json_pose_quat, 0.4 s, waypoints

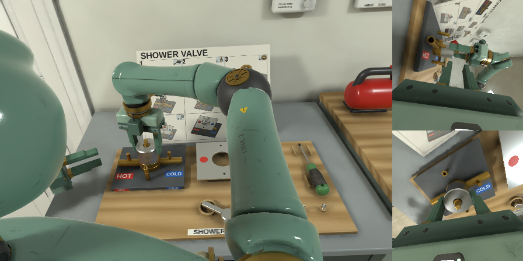R 558 -26 94, -1 -1 -100, -26 -97 2, 59. L 502 99 116, 43 -90 0, 0 0 100, 26. Base. Camera -15 -179 599, 78 2 -62, -1 -100 -5
{"right": {"position": [0.558, -0.026, 0.094], "rotation": [0.007, 0.991, -0.130, -0.007], "gripper": 0.059}, "left": {"position": [0.502, 0.099, 0.116], "rotation": [0.690, 0.688, 0.157, 0.157], "gripper": 0.026}, "base": [0.000, 0.000, 0.000]}

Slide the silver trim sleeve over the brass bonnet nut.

{"right": {"position": [0.558, -0.026, 0.093], "rotation": [0.008, 0.992, -0.130, -0.008], "gripper": 0.073}, "left": {"position": [0.502, 0.099, 0.115]}}
